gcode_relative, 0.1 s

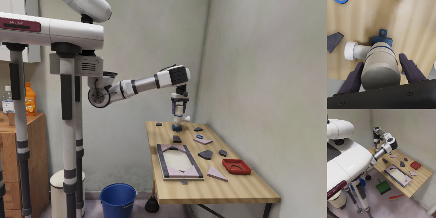R 722 231 125, 0 -1 -100, -97 -23 0, 68. Base. Camera 233 -1011 463, 29 93 -24, 96 -27 9

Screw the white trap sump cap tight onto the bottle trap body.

G91 G1 X-0.1 Y-0.2 Z0.4 A0.3 B-0.1 C11.5 S68.1
